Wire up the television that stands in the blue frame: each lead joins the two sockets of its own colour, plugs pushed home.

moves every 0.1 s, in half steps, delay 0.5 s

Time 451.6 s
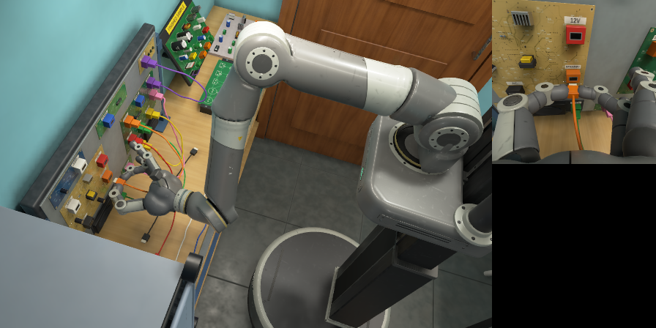C556 R442731385408519534535500594011t500480657i530599675m500515660r470598675e520627397

R491500505501496502500
R491500503
R492500503
R492500503
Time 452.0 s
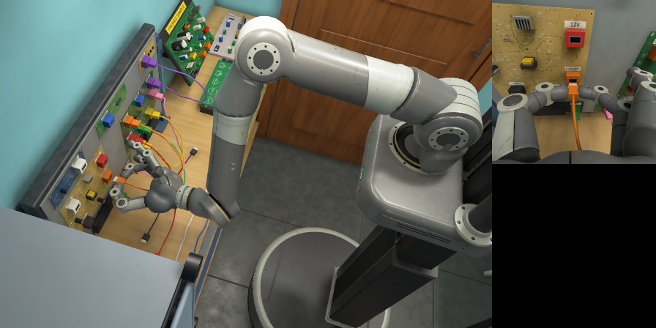C556 R442730385407519532533500594011t500480657i530596676m500515660r470595676e520626397

R491500503
R491500503
R489500504
R487500505
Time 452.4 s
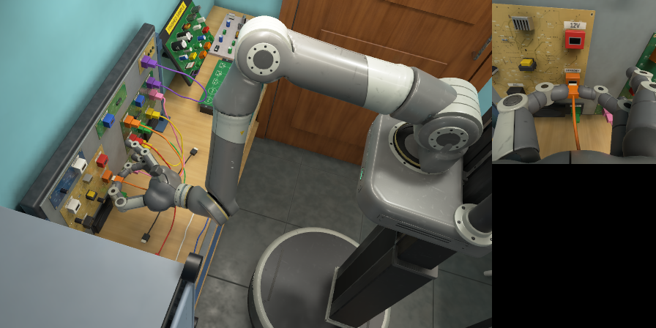C556 R441730386407518531531500595011t500480657i530595676m500515660r470595676e520626398

R485500505
R481500507
R477500508
R476500509
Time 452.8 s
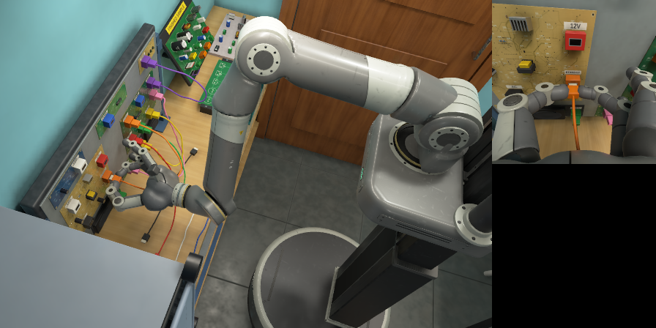C556 R439730386407518531531500595011t500480657i530595676m500515660r470595676e520626398

R476500509
R477500508
R476500509
R472500510
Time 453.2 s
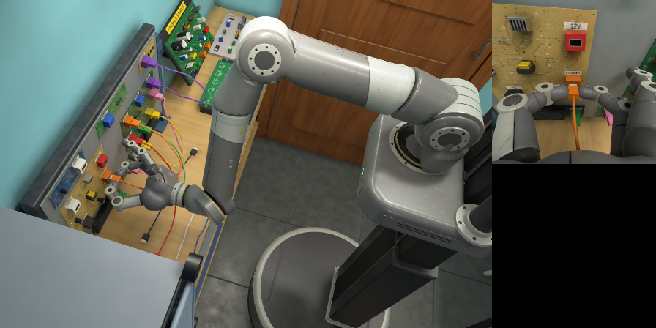C556 R439730386407518530531500595011t500481656i530595676m500515660r470595676e520626397

R468500512
R464500513
R462500514
R462500514
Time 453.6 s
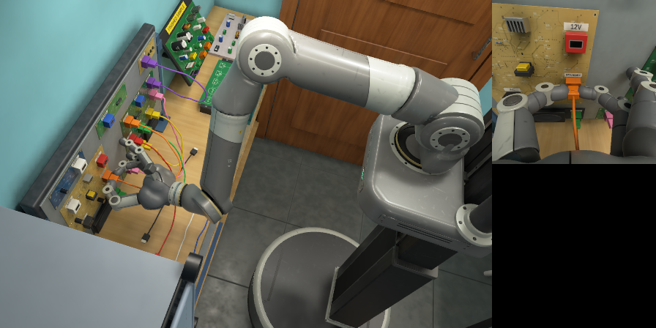C556 R437730387407518530531500595011t500481656i530595676m500515659r470595676e520626397

R466500512
R484500508
R499500503
R501500502
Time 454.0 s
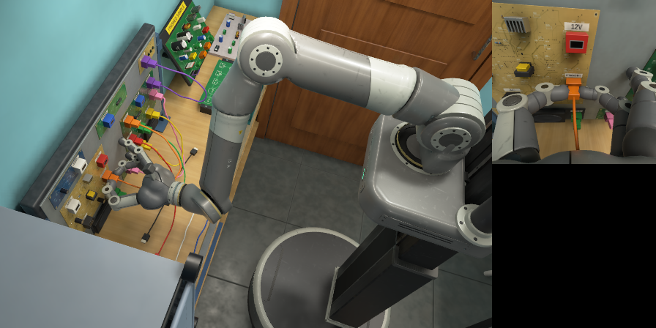C556 R437730387407519530531500595012t500481655i530595676m500516658r470595676e520626397

R499500503
hold
R497500503
R500500500
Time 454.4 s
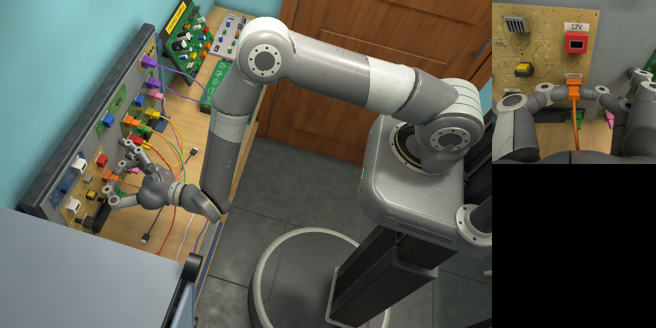C556 R437730387407518530531500595012t500481655i530595676m500516659r470595676e520626397

hold
hold
hold
Rt500518490m500471481r500499501
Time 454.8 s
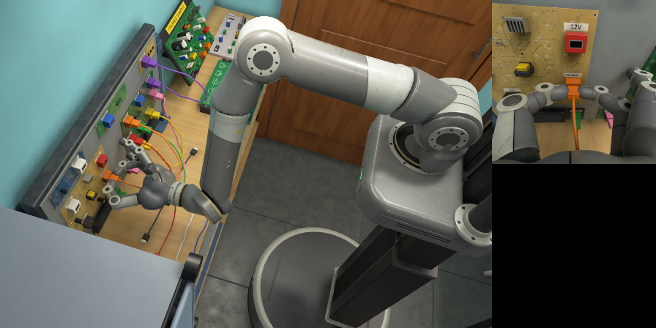C556 R437730387407518531531500595011t500481656i530595676m500515659r470595676e520626398

Rt500508496m500486493r500499500
Rt500499500m500499500r500500499
Rt500498500m500501500r500501500
Rt500497500m500502500r500501500
Rt500496500m500503500
Rt500494501i500512494m500506500r500512494
Rt500496501i500517491m500507500r500519489
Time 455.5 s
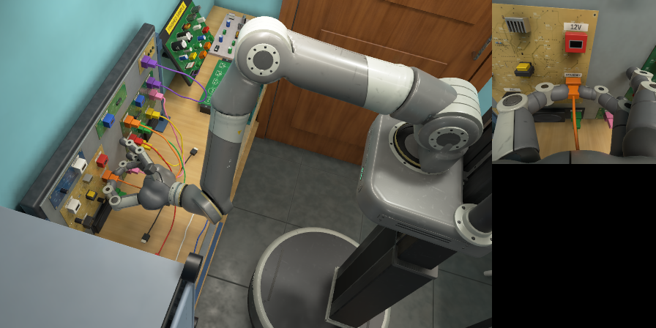C556 R437730387407518531531500595012t500480656i530595676m500515660r470594676e520626398

Rt500499501i500517490m500504500r500520488
Ri500516489r500516489
Ri500514490r500512491
R509494495496500501500
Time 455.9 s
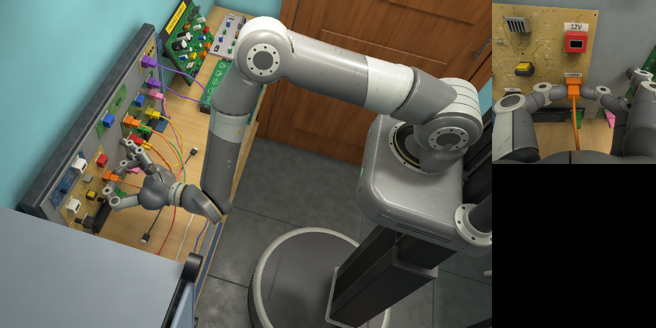C556 R437730386407518531531500595018t500477657i530595676m500519660r470596676e520626397

R519488489491500503500i500506495r500505496
R530482478487500505500
R537478467489500504500
R540476458492500503500
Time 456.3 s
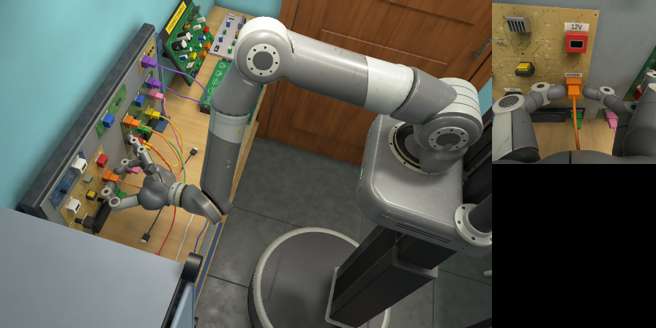C556 R437730386407518531531500595026t500475657i530616664m500524660r470618662e520626397

R540478451
R541480449498500501500
R540478447
R543476444
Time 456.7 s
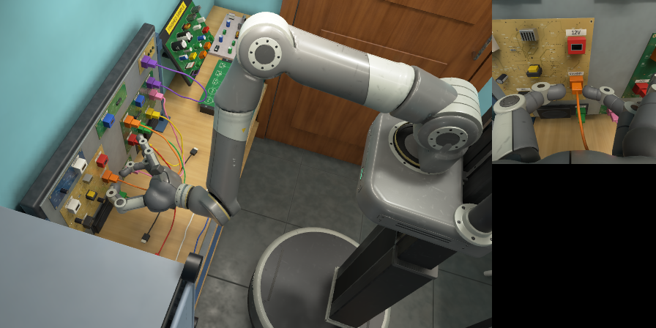C556 R442727383406518529531507595025t500475658i530624657m500524660r470625657e521625399

R548474444
R555474446499496498500
R561474452498490494500
R562482465498482488500
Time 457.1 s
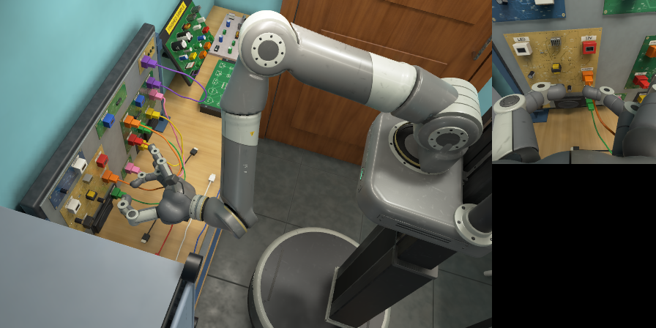C556 R451723373406519529531510595025t500475658i530624657m500524660r470625657e521622397

R558496477499474479500
R548512485499466475500
R536526489500462472500
R531540491502462470500
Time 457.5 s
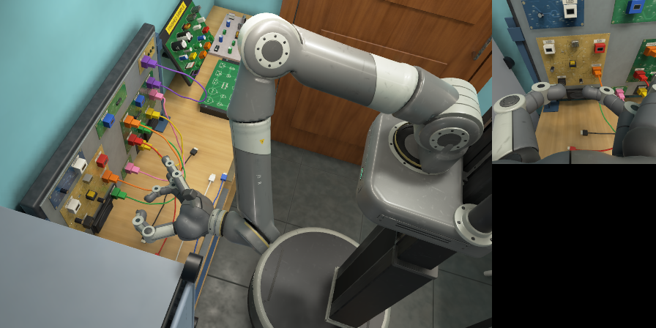C556 R463717359406520526529510595025t500475658i530625657m500524660r470625657e521619392

R529546492504462469500
R524550491505460468500
R521554492508460469500
R521558492512460468500
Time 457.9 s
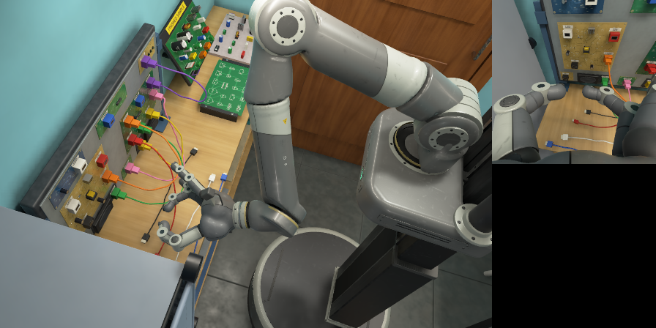C556 R475717353407535506509508599025t500475658i530625657m500524660r470625657e525608395

R519562493514460467500
R517564494516458469500
R515566495519456470500
R515570495521456471500
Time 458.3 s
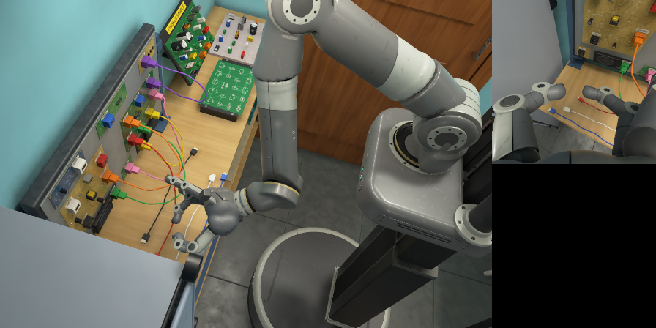C556 R481727351417553484486506599025t500475658i530625657m500524660r470625657e530599399

R513572495526456471500
R509572497530454472500
R505570496533454473500
R497564497532456478500
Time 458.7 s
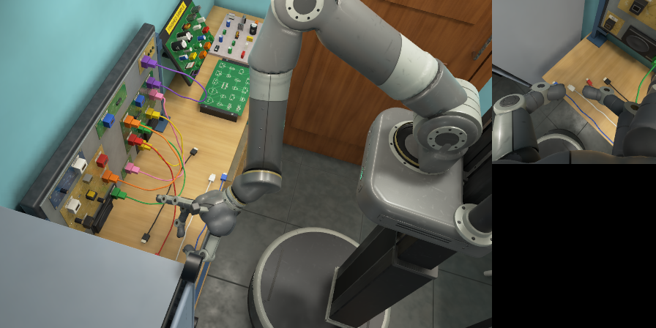C556 R486740348438572468458503590025t500475658i530625657m500524660r470625657e531597399

R484554502532458482500
R461538510527468488500
R436524517519480493500
R421518523509490497500
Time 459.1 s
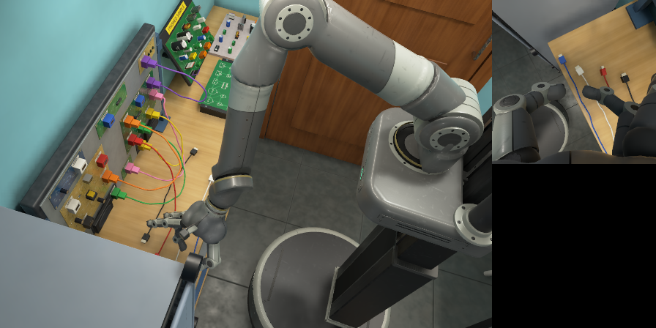C556 R489759347470590468426499567025t500475658i530625657m500524660r470625657e528601393

R416516526504496499500
R427514522e488550532
R445512514e491542522
R471508508e497520510
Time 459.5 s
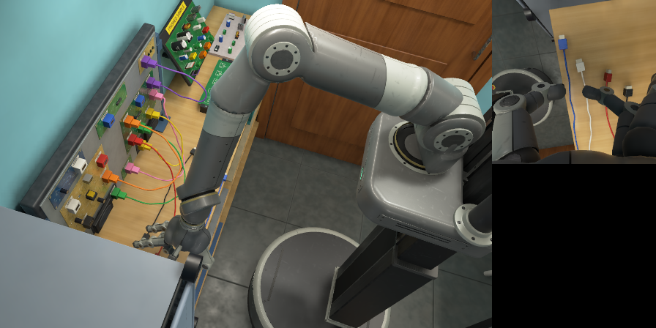C556 R483770348488598483410497543025t500475658i530625657m500524660r470625657e523610383

R491502503e497508499
Re499500498
hold
hold
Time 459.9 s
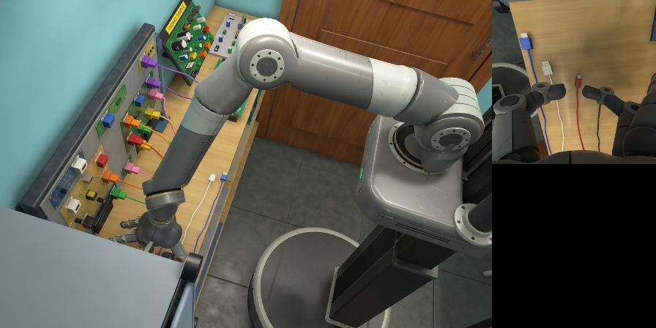C556 R466774353491598485408497540025t500475658i530625657m500524660r470625657e520622390

R505510502500502500500
R509524507500506500500
R510534509500508500500
R508536510500508500500
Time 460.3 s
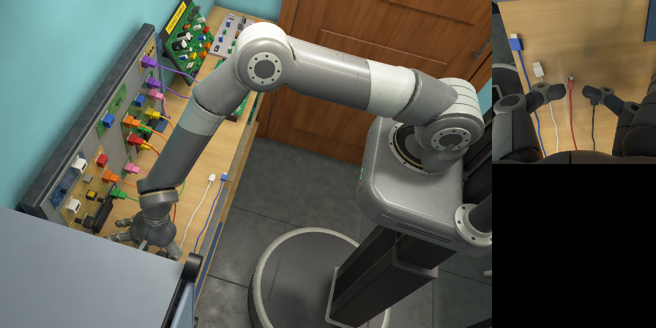C556 R464774354490598485408497540025t500475658i530625657m500524660r470625657e520625391

R507534506500506500500
R503530503
R503524501
R501518502
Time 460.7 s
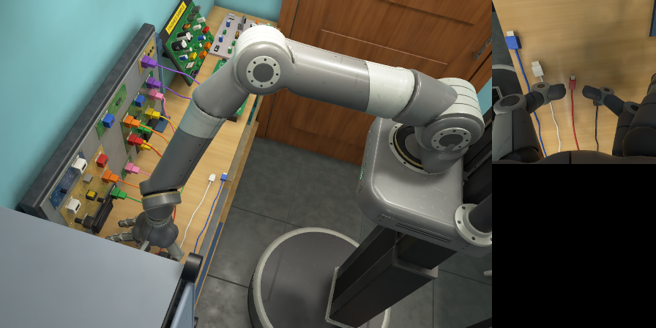C556 R465778355490598486410497543025t500475658i530625657m500524660r470625657e519626390

R500510500
hold
hold
Rt500503501m500495500
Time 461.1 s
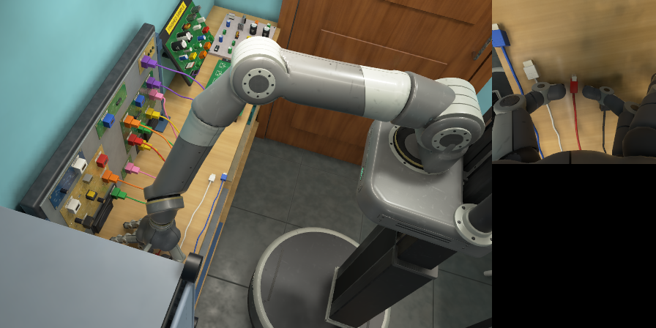C556 R466785356489598486411497546025t500475658i530625657m500524660r470625657e518632389

hold
hold
Rt500503501m500496500
Rm500496500
Rm500496501
